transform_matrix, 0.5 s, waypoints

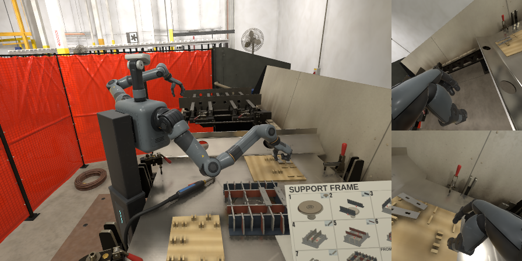R 555 -568 127, 18 17 -97, 56 -83 -4, 20, tips 17 21 123, 26 71 125, 6 44 75, -13 40 66. L 515 241 425, 0 -1 -100, -92 39 0, 45, tips 17 -16 123, 26 -78 125, 6 -77 125, -15 -78 121. Base. Camera -541 -1021 714, 65 68 -34, 70 -71 -5
right matrix: 0.811 0.555 0.182 0.555 0.530 -0.831 0.170 -0.568 0.245 -0.041 -0.969 0.127; gripper: 0.020; thumb: 0.017 0.021 0.123; index: 0.026 0.071 0.125; middle: 0.006 0.044 0.075; ring: -0.013 0.040 0.066
left matrix: -0.385 -0.923 0.001 0.515 -0.923 0.385 -0.007 0.241 0.006 -0.003 -1.000 0.425; gripper: 0.045; thumb: 0.017 -0.016 0.123; index: 0.026 -0.078 0.125; middle: 0.006 -0.077 0.125; ring: -0.015 -0.078 0.121
base: 0.000 0.000 0.000

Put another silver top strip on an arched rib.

right matrix: 0.782 0.573 0.246 0.678 0.521 -0.817 0.246 -0.510 0.342 -0.064 -0.937 0.118; index: 0.025 0.071 0.125; middle: 0.006 0.044 0.074
left matrix: -0.385 -0.923 0.000 0.515 -0.923 0.385 -0.007 0.241 0.007 -0.003 -1.000 0.425; index: 0.027 -0.078 0.125; ring: -0.015 -0.078 0.120
